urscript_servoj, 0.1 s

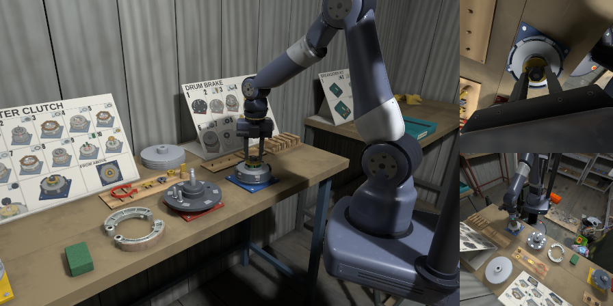R joints 18 30 96 0 54 -126, 449 -123 89, 0 1 -100, -95 -31 0, 34. Torso joints 499. Base. Camera 118 814 517, 37 -84 -39, -91 -41 1
servoj([0.3104, 0.5193, 1.6820, 0.0072, 0.9461, -2.2003])
rq_move(176)
set_torso([0.499])
set_base([0.000, 0.000, 0.0000])

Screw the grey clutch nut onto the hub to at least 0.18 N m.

servoj([0.3110, 0.5211, 1.6797, 0.0051, 0.9485, -2.3093])
rq_move(255)
